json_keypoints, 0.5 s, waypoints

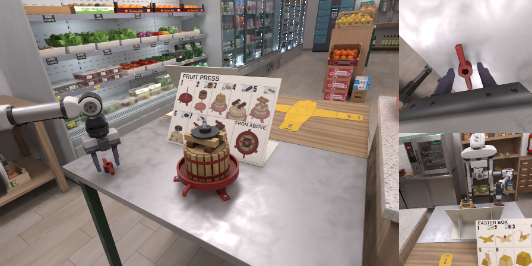R 577 203 24, -1 0 -100, 95 -31 -1, 53. Camera 241 -484 449, 71 56 -43, 59 -80 -7
{"arm": {"points": [577.6, 202.2, 144.0, 542.3, 214.0, 24.2, 611.7, 191.3, 23.8]}}

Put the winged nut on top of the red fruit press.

{"arm": {"points": [577.5, 202.1, 142.2, 559.0, 208.4, 22.3, 595.2, 196.6, 22.1]}}
